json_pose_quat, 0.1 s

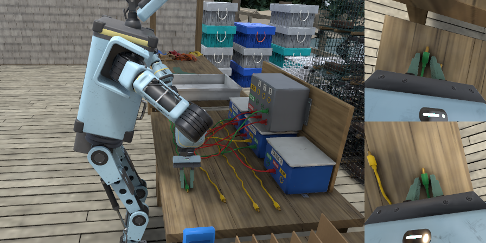R 259 -319 17, -3 -50 -87, -100 4 1, 27. L 264 501 18, 0 50 -86, 100 0 0, 27. Base. Camera 72 -1358 738, 14 91 -38, 99 -14 3
{"right": {"position": [0.259, -0.319, 0.017], "rotation": [0.189, 0.670, -0.696, 0.177], "gripper": 0.027}, "left": {"position": [0.264, 0.501, 0.018], "rotation": [0.185, -0.683, -0.682, -0.185], "gripper": 0.027}, "base": [0.000, 0.000, 0.000]}

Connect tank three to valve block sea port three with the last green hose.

{"right": {"position": [0.260, -0.319, 0.013], "rotation": [0.188, 0.670, -0.696, 0.177]}, "left": {"position": [0.264, 0.501, 0.014], "rotation": [0.184, -0.683, -0.682, -0.185]}}
